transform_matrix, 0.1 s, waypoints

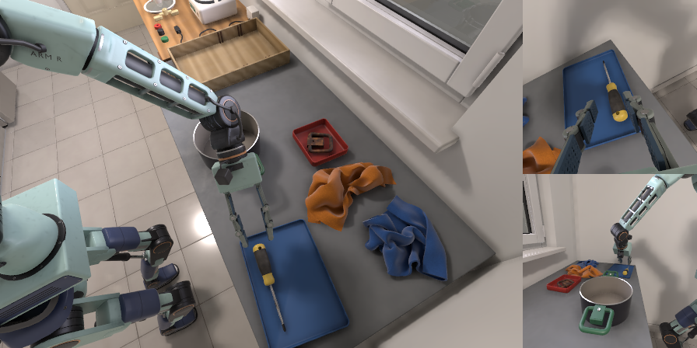R 481 -224 113, -15 -70 -70, -96 27 -6, 47. Base. Camera 436 -413 680, 20 49 -85, 87 -49 -7
matrix: -0.234 -0.960 -0.154 0.481 -0.661 0.273 -0.699 -0.224 0.713 -0.061 -0.698 0.113; gripper: 0.047
base: 0.000 0.000 0.000

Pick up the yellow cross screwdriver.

matrix: -0.134 -0.978 -0.158 0.469 -0.668 0.207 -0.715 -0.255 0.732 0.009 -0.681 0.067
